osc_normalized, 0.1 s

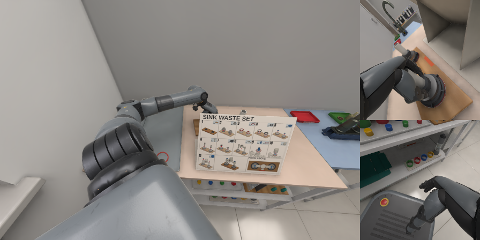R 190 -65 478, -37 37 -85, 90 -9 -43, 96, tips 17 -13 122, 29 106 123, 6 107 125, -18 107 121. L 570 399 903, 1 0 -100, -76 65 -1, 40, tips 17 -18 123, 26 -74 124, 6 -75 124, -14 -43 56. Base. Head 54 46. Camera 96 65 1465, 41 56 -72, 81 -59 0

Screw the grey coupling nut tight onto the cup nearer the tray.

[0.000, 0.000, 0.000, 0.000, 0.000, 0.000, -1.00, 0.000, 0.000, 0.000, 0.000, 0.000, 0.000, 0.000, 0.000, 0.000, 0.000, 0.000, 0.000, -0.003, -0.001, 0.001, 0.000, 0.000, 0.000, 0.48, -0.005, 0.035, 0.019, 0.003, -0.018, 0.006, 0.000, -0.016, 0.007, 0.000, 0.000, 0.000, 0.000, 0.000, 0.000, 0.000, 0.000]
